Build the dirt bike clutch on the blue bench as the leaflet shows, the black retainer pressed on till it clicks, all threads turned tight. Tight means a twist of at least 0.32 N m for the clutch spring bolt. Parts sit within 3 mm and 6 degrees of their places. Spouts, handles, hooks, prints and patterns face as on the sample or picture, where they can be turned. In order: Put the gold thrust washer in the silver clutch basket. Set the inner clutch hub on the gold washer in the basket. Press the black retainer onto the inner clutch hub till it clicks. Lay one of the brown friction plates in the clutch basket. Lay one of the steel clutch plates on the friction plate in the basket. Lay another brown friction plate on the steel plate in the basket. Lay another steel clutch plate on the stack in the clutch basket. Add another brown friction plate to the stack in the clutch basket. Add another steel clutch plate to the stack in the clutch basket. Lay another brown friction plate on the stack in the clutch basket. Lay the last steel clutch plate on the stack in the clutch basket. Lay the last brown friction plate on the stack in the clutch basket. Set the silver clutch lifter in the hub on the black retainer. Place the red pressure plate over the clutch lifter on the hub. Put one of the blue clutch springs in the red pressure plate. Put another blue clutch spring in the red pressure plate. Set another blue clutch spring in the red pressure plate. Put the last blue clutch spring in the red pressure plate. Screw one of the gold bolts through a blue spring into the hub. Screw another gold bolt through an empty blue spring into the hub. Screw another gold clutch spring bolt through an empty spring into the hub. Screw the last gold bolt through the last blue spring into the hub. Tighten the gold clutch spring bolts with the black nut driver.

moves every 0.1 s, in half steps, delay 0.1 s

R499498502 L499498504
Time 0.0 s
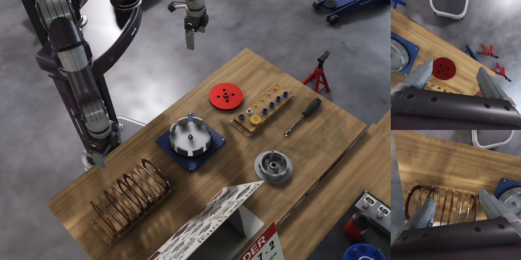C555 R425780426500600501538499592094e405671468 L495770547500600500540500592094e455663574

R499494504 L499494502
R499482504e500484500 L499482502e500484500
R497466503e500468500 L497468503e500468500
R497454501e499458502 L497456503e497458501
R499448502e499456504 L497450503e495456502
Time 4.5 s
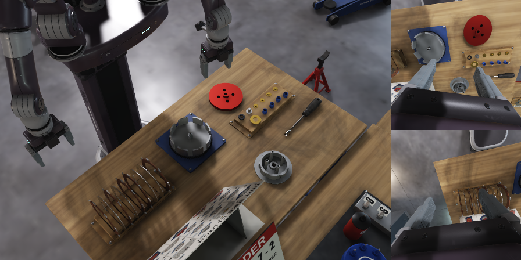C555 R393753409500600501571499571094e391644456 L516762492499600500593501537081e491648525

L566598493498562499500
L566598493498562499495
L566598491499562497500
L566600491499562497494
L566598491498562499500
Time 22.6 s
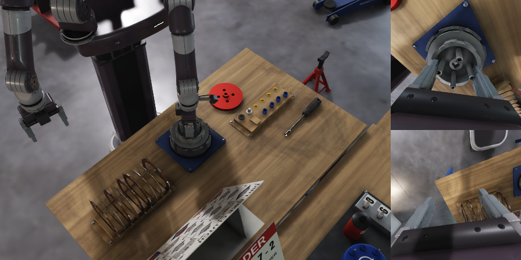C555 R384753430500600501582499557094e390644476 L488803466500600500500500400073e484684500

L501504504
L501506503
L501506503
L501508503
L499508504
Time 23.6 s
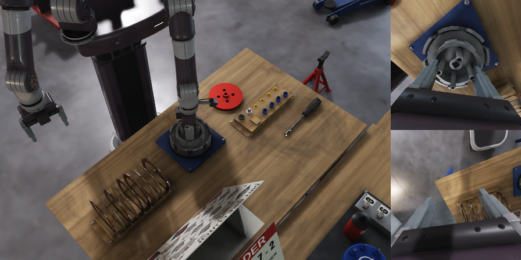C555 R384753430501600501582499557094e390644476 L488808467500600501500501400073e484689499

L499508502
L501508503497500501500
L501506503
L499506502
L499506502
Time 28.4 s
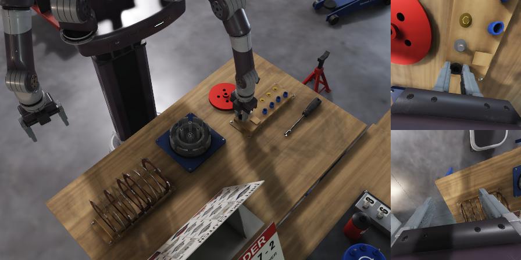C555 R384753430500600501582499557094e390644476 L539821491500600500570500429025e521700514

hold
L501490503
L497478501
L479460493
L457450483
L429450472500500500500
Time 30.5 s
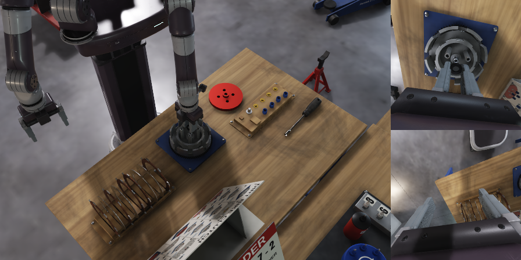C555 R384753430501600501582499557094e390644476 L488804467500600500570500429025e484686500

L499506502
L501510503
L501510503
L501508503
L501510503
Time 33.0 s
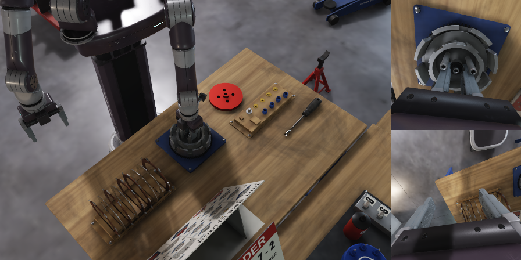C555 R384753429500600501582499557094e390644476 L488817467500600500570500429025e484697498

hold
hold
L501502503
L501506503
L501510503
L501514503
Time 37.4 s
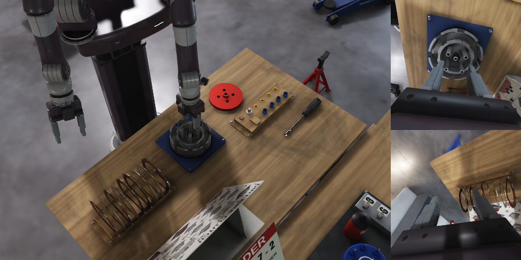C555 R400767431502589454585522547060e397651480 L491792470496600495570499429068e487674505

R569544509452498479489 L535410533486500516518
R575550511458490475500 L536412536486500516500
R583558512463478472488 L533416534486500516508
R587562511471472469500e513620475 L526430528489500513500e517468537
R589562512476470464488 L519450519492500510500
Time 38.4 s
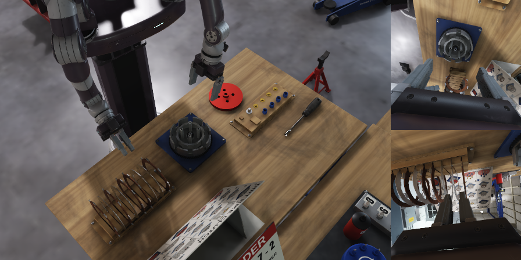C555 R441798435562541433573502568018e405706467 L501767479481596480571500429094e496653525

R512506508
hold
hold
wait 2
R499498504
hold
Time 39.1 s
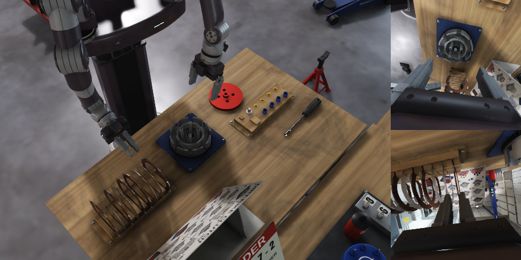C555 R442799436565538434571500570018e405709465 L501767479481596481571500429094e496653525

hold
hold
R516506491500498500497
R532514479500498500497
R534516474
R527512477500500500497
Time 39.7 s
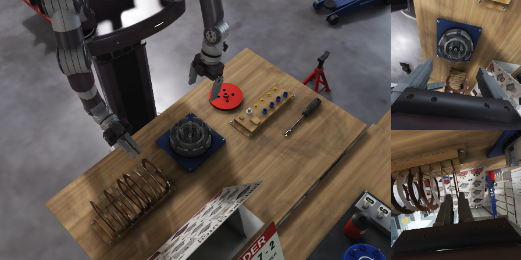C555 R446801433566538435571500571015e410711464 L501767479481596481571500429094e496653525

R515508486
R506502496500500500488
hold
R499494502
R499476502
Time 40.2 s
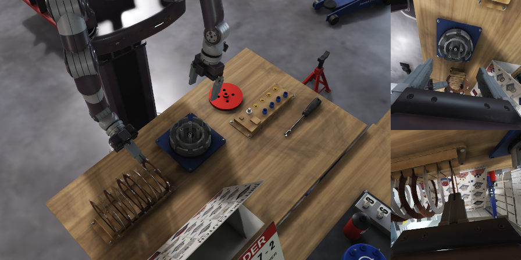C555 R450803430565538435571500571002e412712464 L501767479481596481571500429094e496653525

R499454502
R499430502
R502418505501500498500
R512426521514498490500
R522448539530496481500
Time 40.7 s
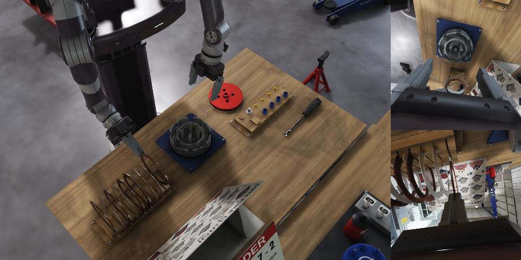C555 R450787431566539436571498571002e412694466 L501767479481596481571500429094e496653525

R529470550541492472500
R532488553549490468500
R532498555553490468500
R533500558556490466500
R532502560556490466500
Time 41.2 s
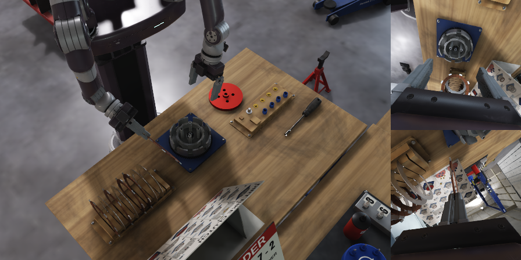C555 R457782444579544459560452564002e411688464 L501767479481596481571500429094e496653525

R532506560556492466500
R535514559556492466500
R538524555556490466500
R538540549556490466500
R538554543554492466500
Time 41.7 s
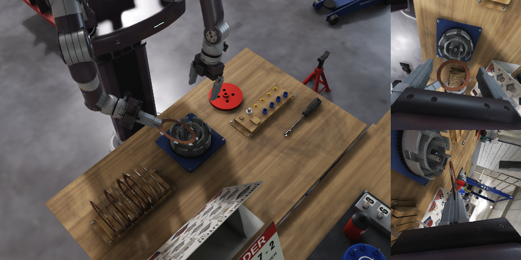C555 R467787459593533486536412531002e414702460 L501767479481596480571500429094e496653525

R536564536548494470500
R528566529537494479500
R516558522520496490500
R506546515508500496500
R502526507
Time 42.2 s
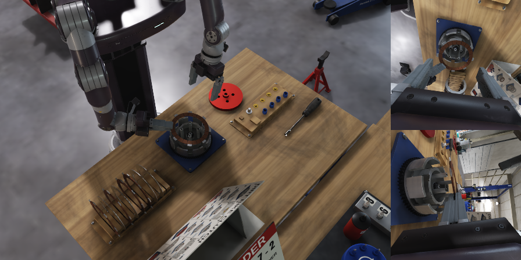C555 R474804466599517500517401500002e418726461 L501767479481596480571500429094e496653525

hold
hold
hold
R499500504
R498504506500498500500
R497508508499498502500
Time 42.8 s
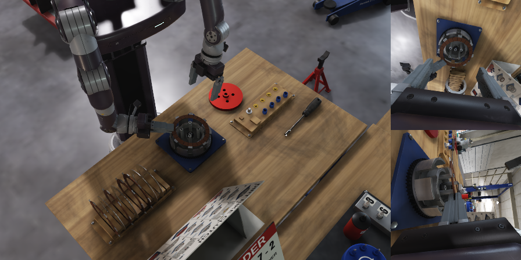C555 R474805467599517499517401500002e418727461 L501767479481596481571500429094e496653525

R497510508
R498510506
R499508504
R499508502
R499510502
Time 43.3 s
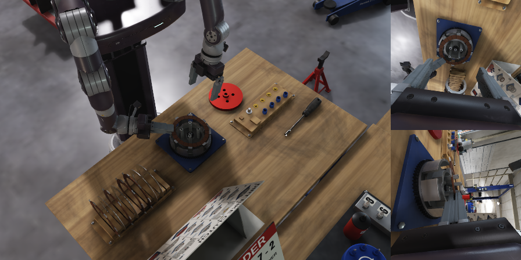C555 R474808468598518500518402501002e418730462 L501767479481596481571500429094e496653525

R499510502
R499508502
R499506502
hold
R499498502
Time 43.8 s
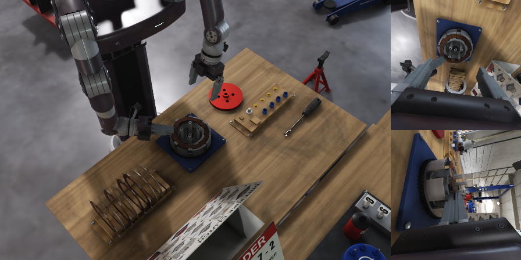C555 R474811468598518500518402501002e418732462 L501767479481596481571500429094e496653525

hold
R499498502500500500510
hold
hold
hold
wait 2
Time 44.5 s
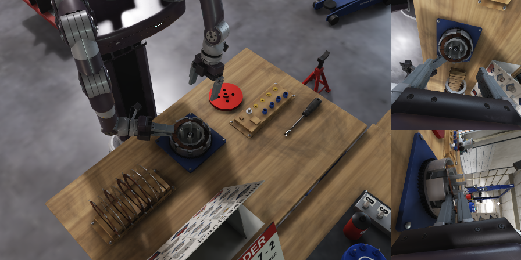C555 R474811468598518500518402501012e418732462 L501767479481596481571500429094e496653525

R487496502
R476494502
R470492502
R472492503
R482496502
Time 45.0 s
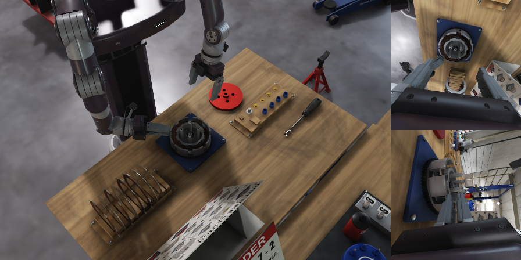C555 R468810468598518500518402501012e412731460 L501767479481596481571500429094e496653525

R495498502
hold
hold
R484488499494500504500
R465480492485500512500 L499498502
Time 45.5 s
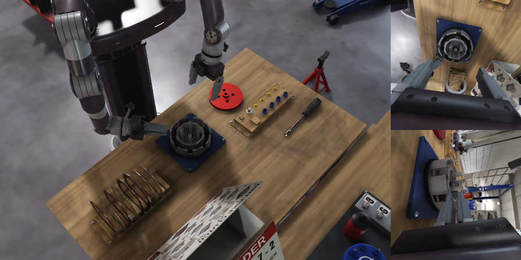C555 R466809467598519500519402502012e410729460 L501767479481596481571500429094e496653525

R452474479471498524500
R448470467456498536503
R447466458448498541500
R450468455446498545500
R452472448446500545500
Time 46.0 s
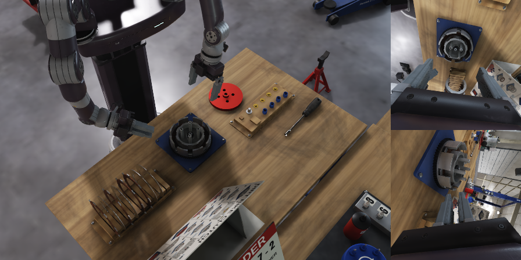C555 R453801457588546488547420538015e401706457 L501767479481596481571500429094e496653525

R458476439447500543500
R465480429447498543500
R473484425446498545503
R477488420446500545500
R480490423450500542500
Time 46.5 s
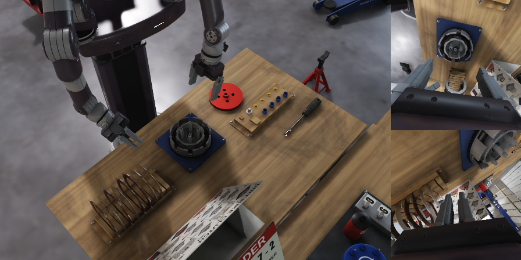C555 R444796438567563460568471567018e405691463 L501767479481596481571500429094e496653525

R484490437459500534500
R488492456470502526500
R491496476484502516500
hold
hold
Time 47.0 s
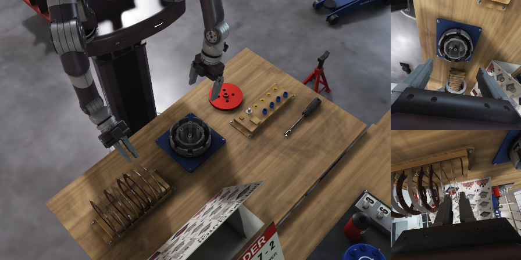C555 R442795427554564446571500571018e408689465 L501767479481596481571500429094e496653525

hold
R509508492498500499497
R518516485
R518520483
R516518484500500500497e510522501 Le501500498
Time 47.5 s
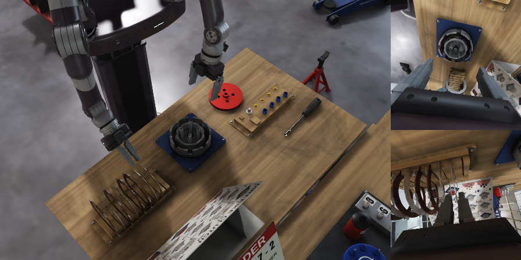C555 R445798425555563445571500571015e410693464 L501767479481596481571500429094e496653525

R510510491
R503502497500500500488
hold
R499496502
R499478502
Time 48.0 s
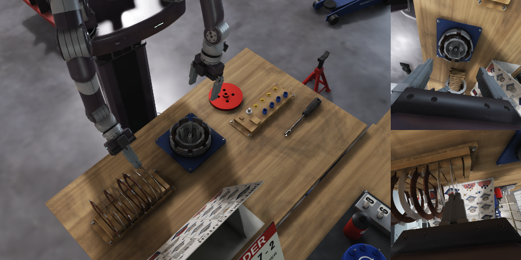C555 R446800423555564446571500571001e411695465 L501767479481596481571500429094e496653525

R499454502
R499430502
R502416505501502498500
R513428524511502487500
R525450545525502477500
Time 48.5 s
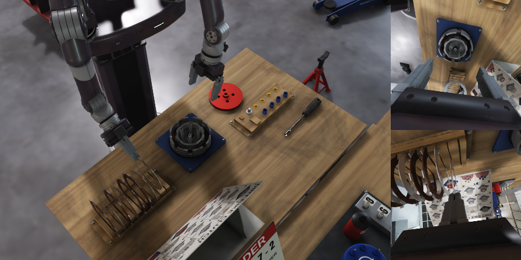C555 R447783425556564447571495570001e410679469 L501767479481596481571500429094e496653525

R533474558537500466500
R537492565545500461500
R537502570548502457500
R539506572549502456500
R540508575549502456500
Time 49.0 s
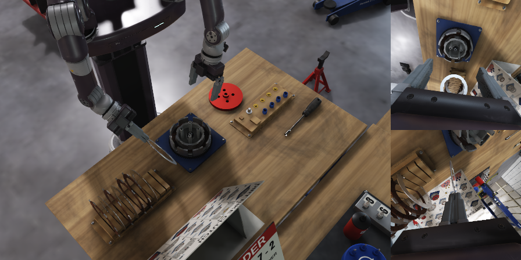C555 R457781442576558471562445556001e410679465 L501767479481596481571500429094e496653525

R540510575548502457500
R542516576549500456500
R544526574549500456500
R545546566548502457500
R546562558548502459500
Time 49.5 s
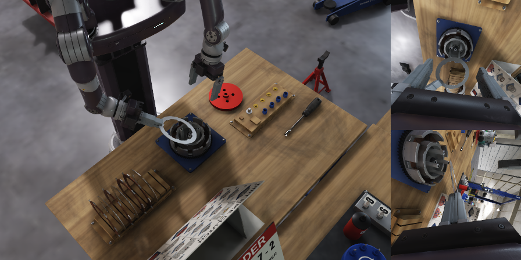C555 R468788461594533491534408521001e414701460 L501767479481596480571500429094e496653525

R538570545539502467500
R526570534527502477500
R513560524513500487500
R504546514
R500524506
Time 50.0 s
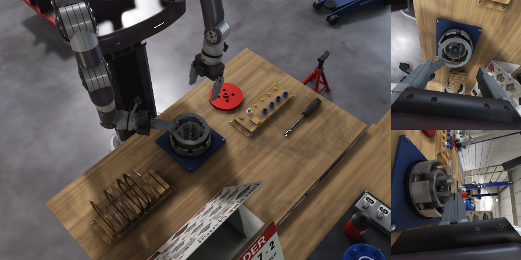C555 R475805468598517496517401500001e419727463 L501767479481596480571500429094e496653525

hold
R499500502
hold
hold
R500502500500496500500
R501504498502492501500
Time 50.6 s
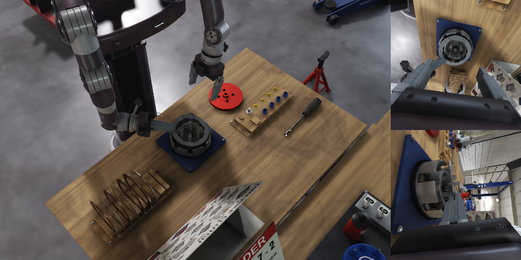C555 R475807468598518496518402500001e419728463 L501767479481596481571500429094e496653525

R499506497500494500500
R498508499
R499510502500498500500
R499510502
R499510502
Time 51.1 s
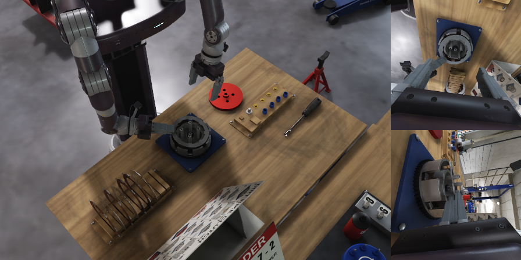C555 R475809467598518501518402500001e418731463 L501767479481596481571500429094e496653525

R499508502
R499504502
hold
hold
R499498502500500500511
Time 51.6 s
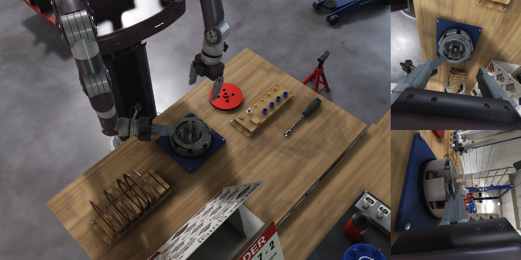C555 R475811467598518501518402500001e418732463 L501767479481596481571500429094e496653525

hold
hold
hold
R487496502
R473494504
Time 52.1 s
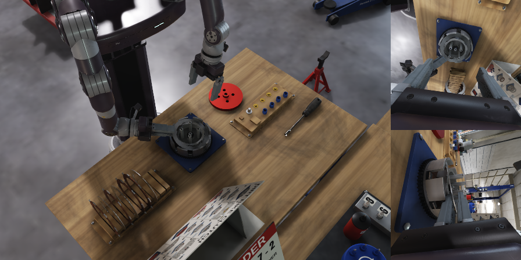C555 R474811467598518501518402500012e417732463 L501767479481596481571500429094e496653525

R467494503
R470494502
R483494500
R496496501
hold
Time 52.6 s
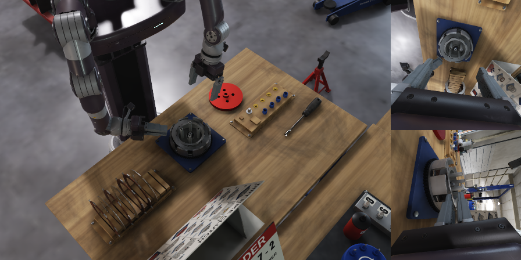C555 R468810467598518501518402500012e411731461 L501767479481596481571500429094e496653525

hold
R514496503
R527494501498500499500
R532496500
R527500503
